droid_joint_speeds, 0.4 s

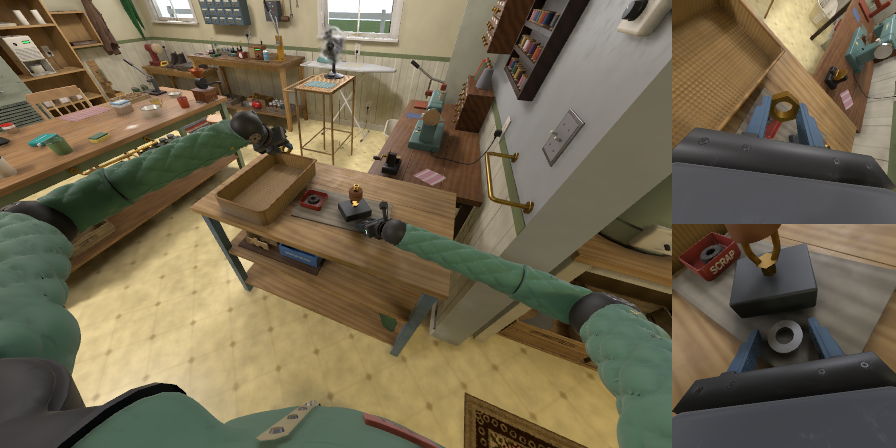R joints 49 39 -74 106 16 -43 -129, 811 -24 827, 71 44 -55, 53 -85 0, 65. L joints 64 57 -62 107 -129 58 67, 901 307 1089, 73 -20 -65, 10 -91 39, 35. Torso joints 727. Base. Camera 144 13 1488, 70 9 -71, 13 -99 0

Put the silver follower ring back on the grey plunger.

[0.01, 0.00, 0.00, 0.01, 0.02, -0.01, 0.00, 0.66, 0.00, 0.00, 0.00, 0.00, 0.00, 0.00, 0.00, 1.00, 0.000, 0.000, 0.000, 0.000]
